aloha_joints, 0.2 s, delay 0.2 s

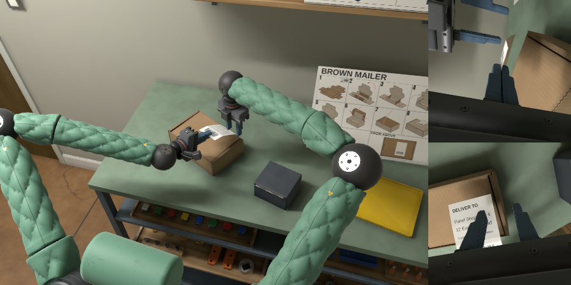R joints 132 25 -117 94 127 -82 86, 763 -32 1098, 0 0 -100, -47 -88 0, 40. L joints 139 42 -127 134 24 -47 18, 710 51 1102, 87 -43 -24, -22 10 -97, 0. Torso joints 479. Base. Camera -196 -347 2100, 64 26 -73, 31 -95 -7
[2.425, 0.731, -2.214, 2.334, 0.428, -0.820, 0.316, 0.00, 2.301, 0.428, -2.037, 1.632, 2.212, -1.439, 1.495, 0.36, 0.479, 0.000, 0.000, 0.000]

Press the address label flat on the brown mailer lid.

[2.380, 0.860, -2.196, 2.273, 0.477, -0.685, 0.129, 0.00, 2.301, 0.430, -2.037, 1.632, 2.213, -1.441, 1.494, 0.36, 0.478, 0.000, 0.000, 0.000]
